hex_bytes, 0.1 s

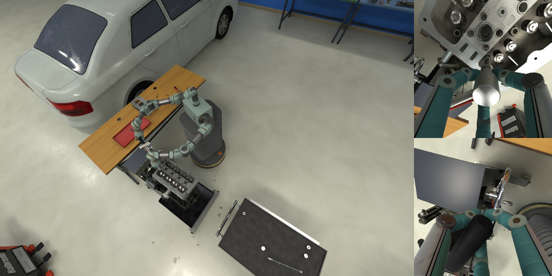R -848 1562 902, -16 97 -20, 76 25 59, 5, tips 0 -12 147, 9 5 146, -9 0 145. L -602 1538 576, -8 99 -8, 60 -2 -80, 14, tips 0 24 145, 12 -4 146, -8 -3 145. Base. Camera 2515, -7 87 49, 100 9 0

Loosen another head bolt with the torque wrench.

80381C7ED802804813FCD8008008008008008007FF81681180D7FE7F18097D9814CFE800800800800800800800800800800800800
